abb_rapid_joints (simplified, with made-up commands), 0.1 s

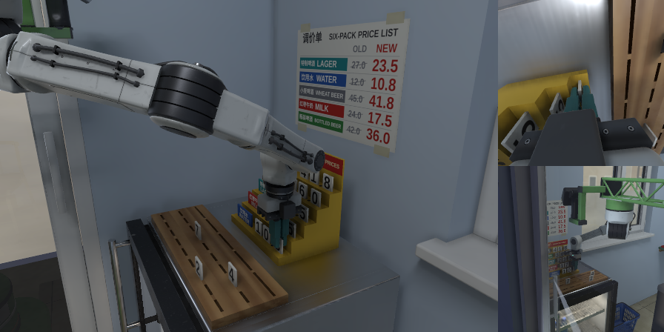R joints 44 81 -116 70 -90 63 -65, 862 -60 52, 0 1 -100, -100 -6 0, 10. Torso joints 579. Base. Camera 490 -752 492, 37 88 -30, 92 -40 -1
MoveAbsJ [43.7,80.9,-115.6,70.1,-89.6,62.5,-65.2], v10, fine, tool0;
g_MoveTo 9.6;
Set_torso [578.8];
Set_base [0.0,0.0,0.0];

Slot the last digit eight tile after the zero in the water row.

g_MoveTo 19.1;
Set_base [0.1,0.1,0.0];
